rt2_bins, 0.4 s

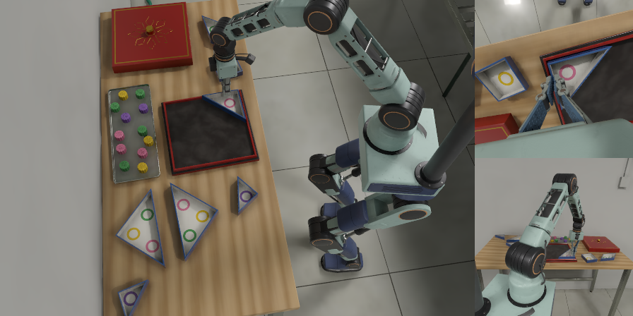R 543 -200 49, 0 0 -100, -27 96 0, 3. Base. Camera 422 797 1378, 4 -48 -88, -100 -7 -1

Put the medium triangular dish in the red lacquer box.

0 126 124 126 128 130 126 231 128 128 128
